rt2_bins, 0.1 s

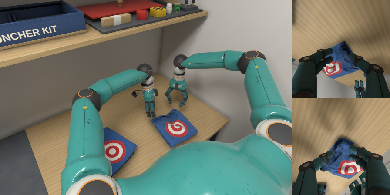R 543 -233 91, -13 3 -99, -64 -77 6, 40, tips 0 -29 145, 12 28 147, -12 28 146. L 517 -82 96, -10 -18 -98, 89 -46 0, 40, tips 0 29 145, 12 -28 147, -12 -28 146. Base. Camera -79 192 738, 71 -28 -65, -34 -94 3

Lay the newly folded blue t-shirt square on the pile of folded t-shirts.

0 126 127 128 129 126 139 175 128 128 128 128 128 128 128 128 128 126 128 128 129 124 117 174 128 128 128 128 128 128 128 128 128 128 128 128
